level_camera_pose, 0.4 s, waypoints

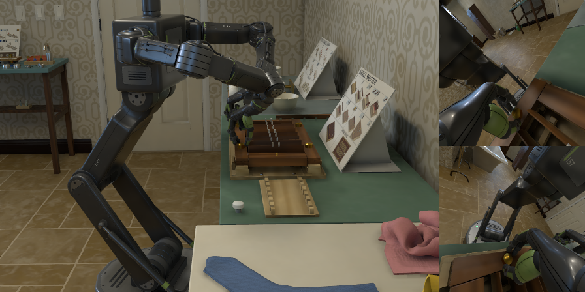R 63 513 1685, 0 100 2, -79 -1 62, 25, tips 15 26 124, 24 67 125, 6 67 125, -10 42 58, -22 40 53. L 63 512 1940, -1 100 1, 90 1 -43, 26, tips 15 -26 124, 24 -67 126, 6 -66 125, -10 -42 58, -22 -41 52. Base. Camera 588, -1 30 95, 100 2 0
R516628671500600502421499562025t500500500i500500500m500500500r500500500l500500500 L516628735499600501590501457026t500500500i500500500m500500500r500500500l500500500 B500500500

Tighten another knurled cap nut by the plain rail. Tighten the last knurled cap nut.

R516628671499600500404499473026i499501500m500501500r500497506l500499504 L516628735499600499588501548026t500499500i500499500m501499500r500501506l500501505
